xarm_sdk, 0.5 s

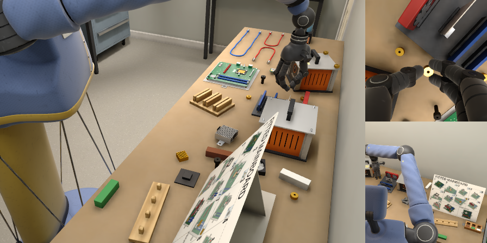R 936 118 68, 1 0 -100, -99 -17 -1, 8, tips 0 -15 175, 15 14 177, -15 16 178. Base. Camera 463 -979 662, 4 82 -57, 100 -4 1
arm.set_servo_cartesian([935.9, 118.4, 68.2, -179.6, -0.2, -80.3])
arm.set_gripper_position(44)
arm.move_thumb(0.0, -15.4, 175.4)
arm.move_index(15.2, 13.8, 177.0)
arm.move_middle(-15.2, 16.2, 177.7)
base.move(0.0, 0.0, 0.0)

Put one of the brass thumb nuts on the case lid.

arm.set_servo_cartesian([933.4, 28.7, 119.3, -179.8, -0.2, -33.0])
arm.set_gripper_position(0)
arm.move_thumb(0.0, -8.4, 172.7)
arm.move_index(15.2, 9.4, 175.8)
arm.move_middle(-15.2, 9.9, 175.3)
base.move(-0.1, 0.0, 0.0)
